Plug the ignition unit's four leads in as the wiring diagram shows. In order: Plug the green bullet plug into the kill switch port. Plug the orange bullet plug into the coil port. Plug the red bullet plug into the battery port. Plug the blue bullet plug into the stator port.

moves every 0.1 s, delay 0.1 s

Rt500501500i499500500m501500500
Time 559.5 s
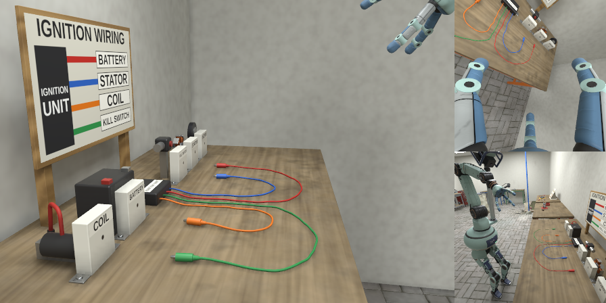C514 R585488456441567545526463589142t500418647i571541647m429541647e688427373

R500500500505494496500t500512500i490494500m510494500
R500500500513486490500
R500500500513486491500t500511499i491495499m509495499
R500500500506493495500t500507499i491495499m509495499
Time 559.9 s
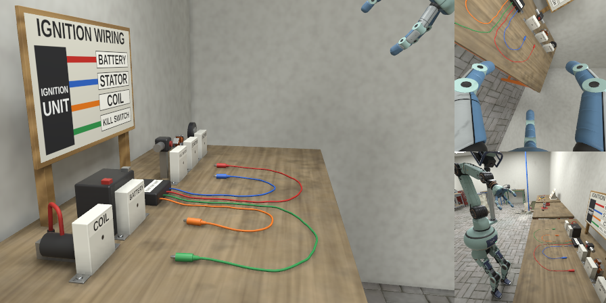C514 R585488456441567545511451587126t500429647i561535647m439535647e688427374

Rt500506500i490495500m510495500
R500500500500500500500t500505500i490494500m510494500
R500500500t500506500i489494500m511494500
Rt500507500i490494500m510494500
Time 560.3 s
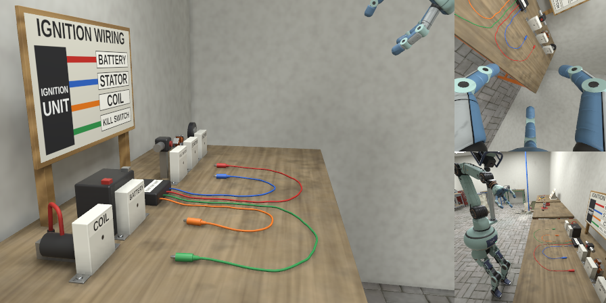C514 R585488456441567545507449585104t500437647i551529647m449529647e688427373

Rt500508500i490494500m510494500
Rt500508500i490494500m510494500 B504498504
Rt500508500i490494500m510494500 B513494513
Rt500509500i490494500m510494500 B526489526
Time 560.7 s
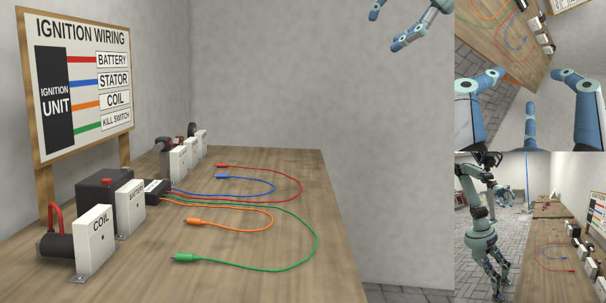C514 R585488455441567545506448585080t500446646i539522647m461522647e688427374

Rt500510500i490494500m510494500 B538484538
Rt500512500i490494500m510494500 B547481547
Rt500512500i489494500m511494500 B554479553
Rt500512500i494497500m506497500 B556479556
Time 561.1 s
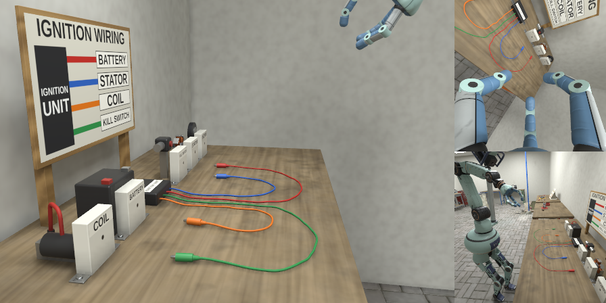C514 R566488461436567537496449586053t500459647i527516647m473516647e680427390

Rt500512500i495497500m505497500 B554479555
Rt500512500i497498500m503498500 B551480552
Rt500504499i493496498m507496498 B543483543
Rt500514494i479488489m521488489 B534486534
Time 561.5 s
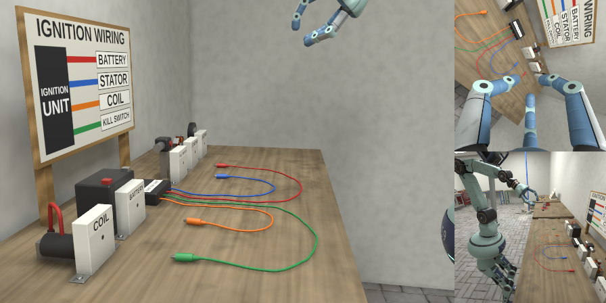C514 R540489464431567526482449584034t500474647i521512647m479512647e664427412

Rt500506498i492495497m508495497 B521491521
Rt500501501i505503502m495503502 B508497509
Rt500496504
Rm491505504
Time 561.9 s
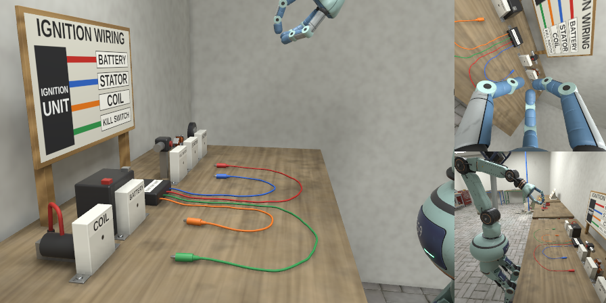C514 R531489463429567522477449583019t500479645i514508644m486508644e656427421

Rt500499501
hold
hold
hold
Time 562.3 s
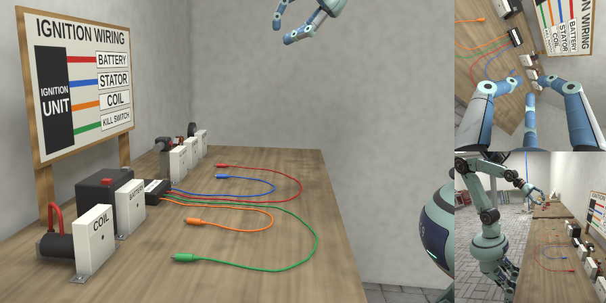C514 R532488463429567522477449583029t500477647i519511646m481511647e657427421

hold
R499500499
R494502497499499501500
R486506491497498502500
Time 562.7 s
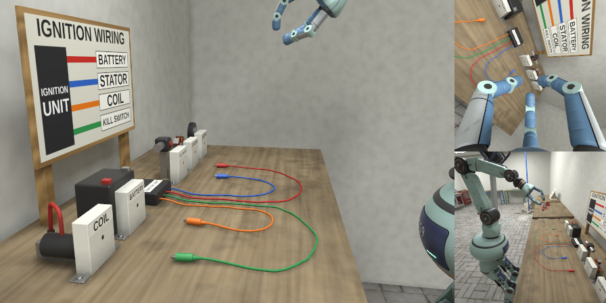C514 R531488463429567522477449583030t500477647i520511646m480511647e656427421

R477510484495496502500
R469515476494495503500
R462520468492495504500
R458525461491495504500
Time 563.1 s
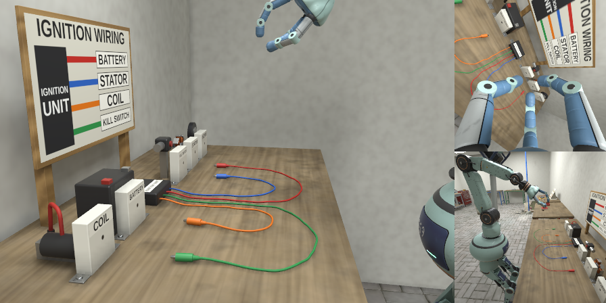C514 R520494454426566513475454585030t500477647i520511646m480511647e649425426

R457530454490495504500
R459536447490496504500
R462542442491498503500
R467546439492499502500
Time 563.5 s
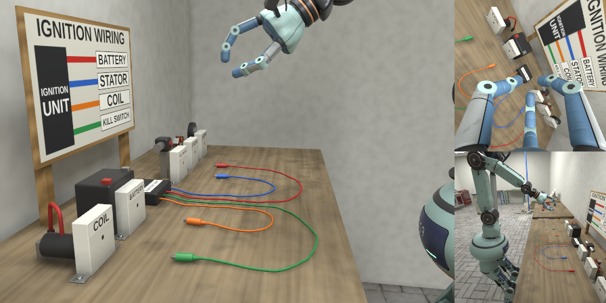C514 R502508434422563500472465589030t500477647i520511646m480511647e628422434

R475549437494500501500
R485553438497501500500
R494554443499501499500
R501554449501502499500
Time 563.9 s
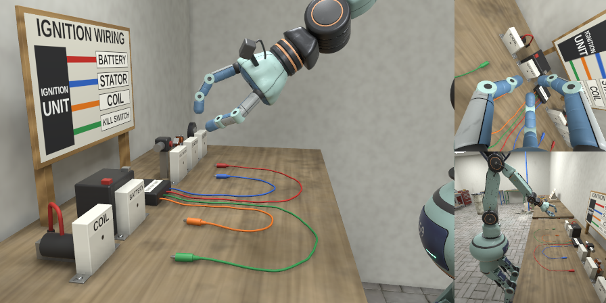C514 R493530409422562497473471592030t500477647i520511646m480511647e602427431

R507550456503502499500
R512545464504502499500
R514539471505501499500
R513531479505501499500
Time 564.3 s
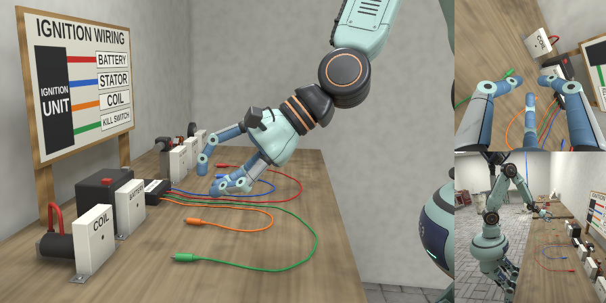C514 R496551391423564503476466591030t500477647i520511646m480511647e583436417

R512523485504501499500
R509514491
R504507496501500500500
R501502499
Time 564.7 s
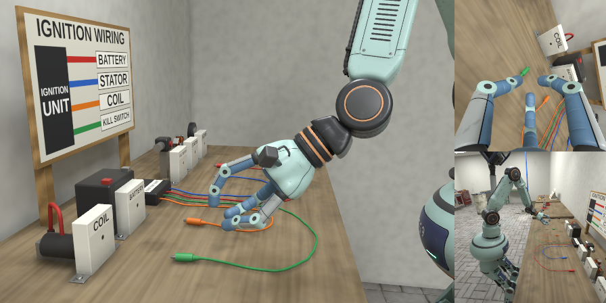C514 R500560386424564507476462589030t500477647i520511646m480511647e578442408

hold
hold
R496501501
R492504502
R486508503
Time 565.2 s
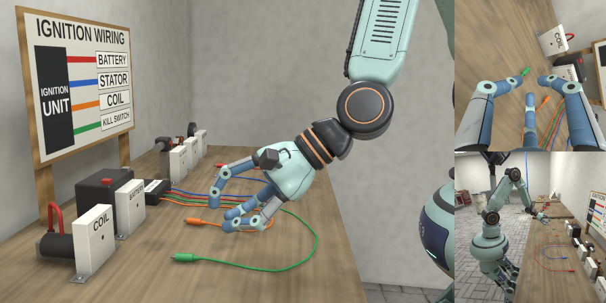C514 R500560386423564507476462589030t500477647i520511646m480511647e577442408

R481512504
R477520505500499499500
R477526505
R481527504
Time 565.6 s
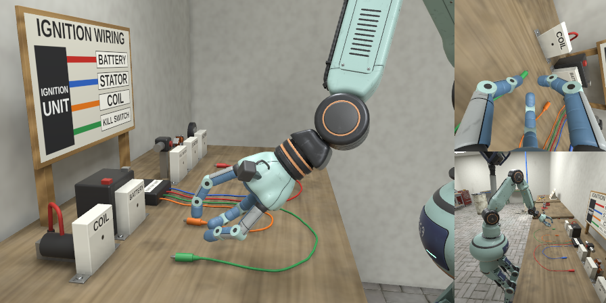C514 R492566387424565507476462589030t500477647i520511646m480511647e571448407

R486524503t500501500m501500500
R492517502t500504499i496498499m505497498
R496512500t500504500i497498500m504498500
R498506500t500503499i498498499m503498499
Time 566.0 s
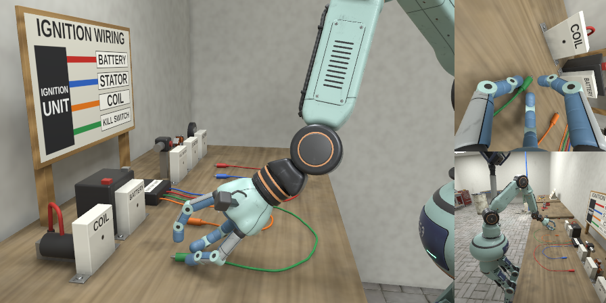C514 R486577389424565507475462589028t500478647i519511646m481511646e563456406

R500503500t500504498i496497498m504497498
R500503501t500504499i494497498m506497498
Rm505497498
hold
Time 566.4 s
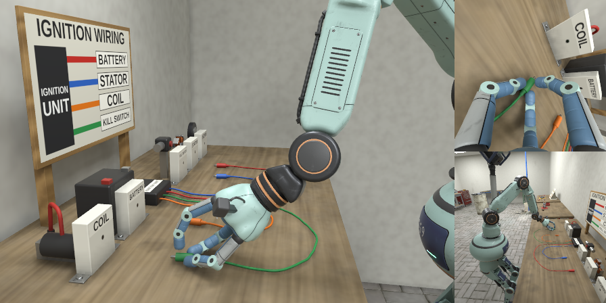C514 R485578389424565506475462589016t500484644i515508644m486508645e561458405

Rt500501500i498499500m503497499
Rt500502500
Rm504496498
R500500500i499499499
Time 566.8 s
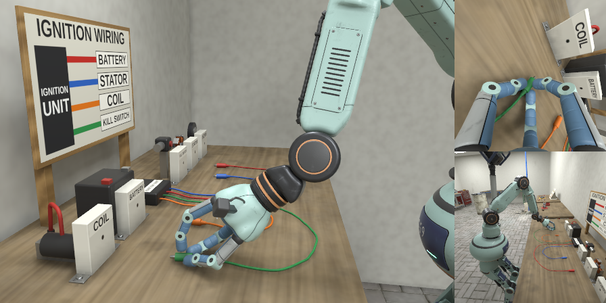C514 R485578389424565506475462589012t500485645i511507644m488508645e561458405

R500498500t500503499i498499499m504495498
R501495500t500502499i499499500m503496498
R501491500t500501500i502501502m501497500
R502488500
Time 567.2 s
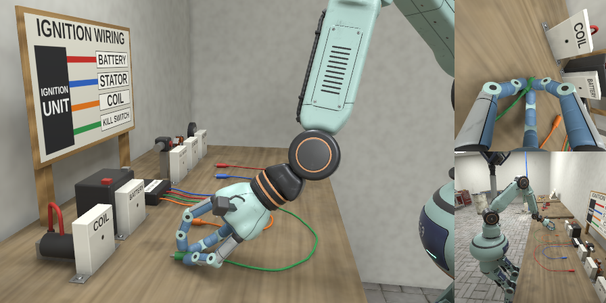C514 R485577389424565507475462589011t500485645i510506643m488508645e562457405

R502486500i502501501
R502488500t500503499i500499500m502497499
R501490499
hold
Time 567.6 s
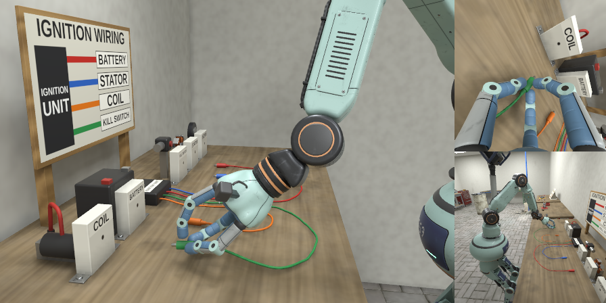C514 R486572389424565506475462589013t500484646i512507645m487508646e565453407

R500498500
hold
hold
R501497504
